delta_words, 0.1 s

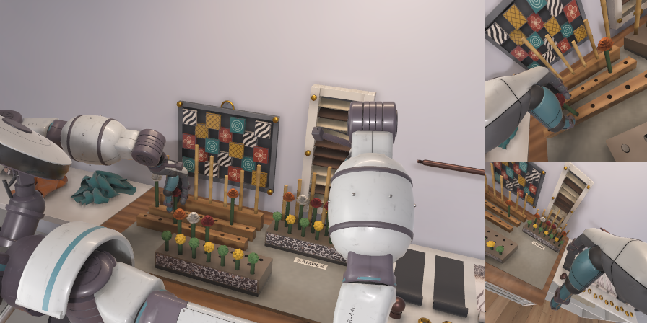R 274 490 995, 0 100 0, 36 0 93, 119, tips 21 -14 152, 30 130 154, 6 130 155. L -180 735 1434, 0 100 0, -37 0 -93, 44, tips 22 -26 153, 33 -89 155, 9 -91 155. Base. Camera 860, 2 38 93, 100 -5 0

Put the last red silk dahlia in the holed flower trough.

R right 0 L right 0 close 11t500496500i500506500m500506500 B500500500
